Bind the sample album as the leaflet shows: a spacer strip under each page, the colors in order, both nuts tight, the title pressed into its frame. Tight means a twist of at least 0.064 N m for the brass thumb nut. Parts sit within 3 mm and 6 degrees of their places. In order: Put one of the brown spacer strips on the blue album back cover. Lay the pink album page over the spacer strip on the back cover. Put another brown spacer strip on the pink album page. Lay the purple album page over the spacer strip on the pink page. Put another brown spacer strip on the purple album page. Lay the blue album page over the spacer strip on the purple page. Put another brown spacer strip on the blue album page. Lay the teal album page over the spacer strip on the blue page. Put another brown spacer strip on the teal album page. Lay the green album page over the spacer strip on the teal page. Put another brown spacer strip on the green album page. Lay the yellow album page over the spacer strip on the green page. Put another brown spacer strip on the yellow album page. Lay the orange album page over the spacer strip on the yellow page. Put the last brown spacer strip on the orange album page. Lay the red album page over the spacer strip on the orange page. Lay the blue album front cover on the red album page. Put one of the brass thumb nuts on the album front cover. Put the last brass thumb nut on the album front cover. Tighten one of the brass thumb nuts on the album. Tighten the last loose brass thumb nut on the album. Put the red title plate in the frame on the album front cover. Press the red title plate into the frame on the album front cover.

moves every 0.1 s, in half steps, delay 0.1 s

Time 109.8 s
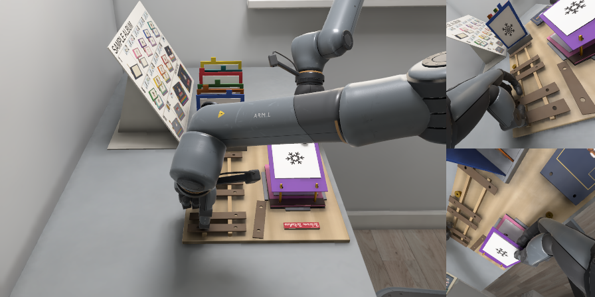C532 R540621454498526404497596526000t517539623i524555624m506555624r486543556e594534549 L487640411501600500521500402011t517473608i526435609m506456575r487460566e562552361

L502504500
hold
L500504500
hold
L500500500t500501500
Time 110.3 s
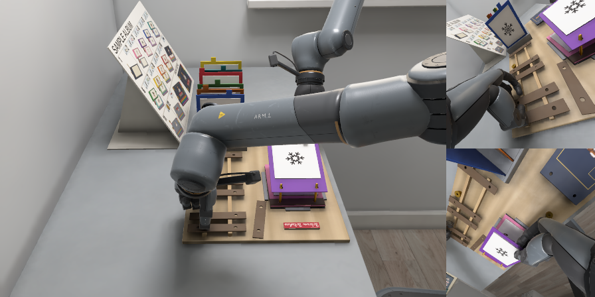C532 R540621454498526404497596526000t517539623i524555624m506555624r486543556e594534549 L487640411501600500521500402011t517472607i526435609m506456575r487460566e562552361

hold
hold
hold
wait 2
Lt500499501i500503500
Lt500496501i499505500
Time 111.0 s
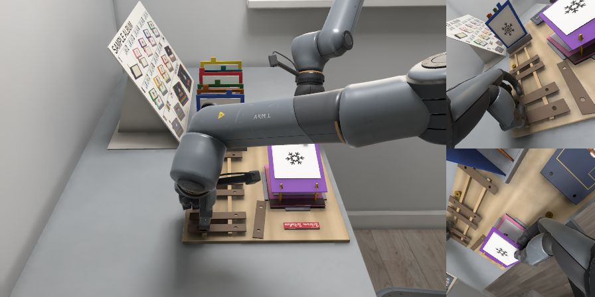C532 R540621454498526404497596526000t517539623i524555624m506555624r486543556e594534549 L487640411501600500521500402011t517473607i526435609m506456575r487460566e562552361

Lt500496500i499505500
Lt500496500i499505500
Li499505500
Lt500502499i500502499
Lt501499498i500503497m500500498r500500499
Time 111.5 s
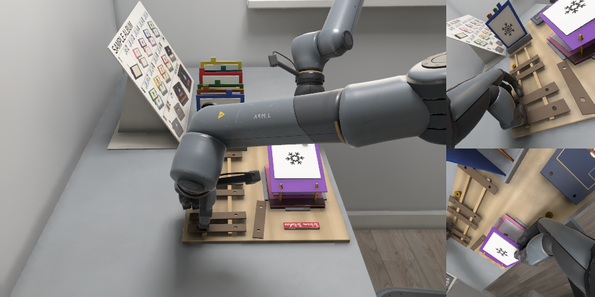C532 R540621454498526404497596526000t517539623i524555624m506555624r486543556e594534549 L487640411501600500521500402005t517470608i525440610m506456575r487460566e562552361

L500502498t501497498i500503497m500500497r500500497
Lt501495498i500504498
Lm500500497r500500497
L500502500m500500497r500500497
Lm500500497
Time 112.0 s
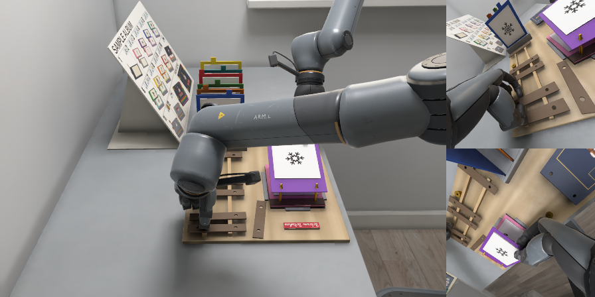C532 R540621454498526404497596526000t517539623i524555624m506555624r486543556e594534549 L487640411501600500521500402006t517471607i525441609m506456571r487460563e562552361

Lm500500497r500500497
hold
Ri499489495 Lm500500497r500500497
hold
hold
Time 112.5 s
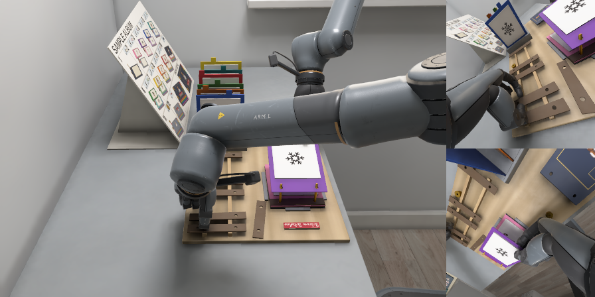C532 R540621454498526404497596526000t517539623i524554624m506555624r486543556e594534549 L487640411501600500521500402006t517471607i525441609m506456567r487460559e562552361

Lm500499498r500499499
hold
hold
Lm500500499r500499499
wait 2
R500508500 L500500500t501492497i499508496m500500501r500500501
R500520500 L500496500t501489496i499511495
R500526500 L500488500i499511494m500501500r500499500
